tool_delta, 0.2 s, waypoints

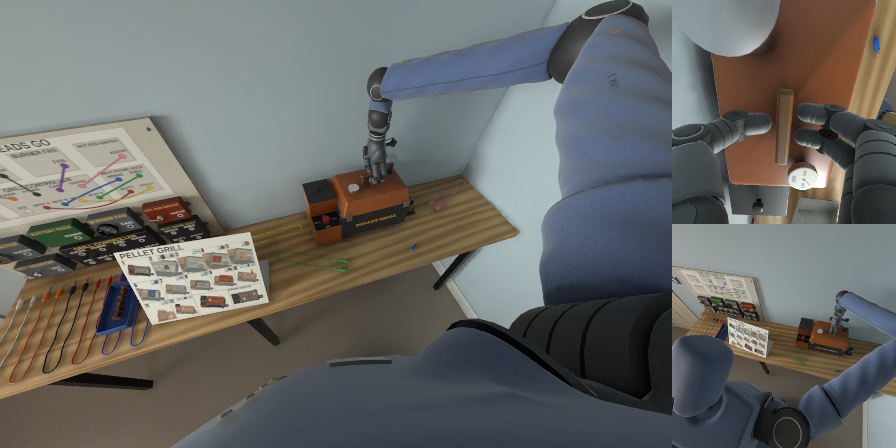R 151 630 745, 3 100 1, 31 0 -95, 26, tips 0 -26 158, 15 24 160, -15 23 160. Base. Head -14 52. Camera 852, 0 79 62, 100 0 0

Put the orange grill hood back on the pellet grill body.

R500511450500500500527t500486505i500515505m500515505 B500500501
